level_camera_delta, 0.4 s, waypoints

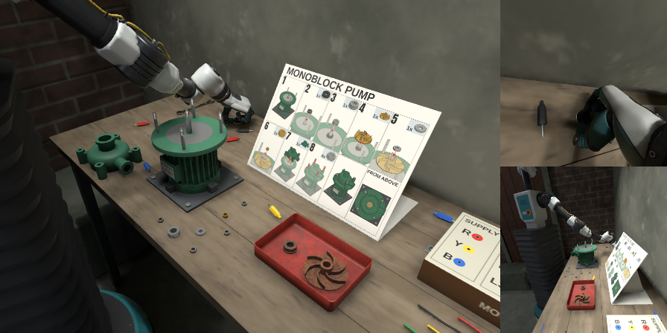R -47 593 1136, -4 99 16, 97 0 25, 15, tips 17 24 107, 18 65 108, 7 44 74, -10 40 66, -21 39 59. Base. Camera 592, -1 57 82, 100 1 0

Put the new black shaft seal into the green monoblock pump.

R500500500500500500485t500507497i501493497m500500497r500500497l501500497 B500500500
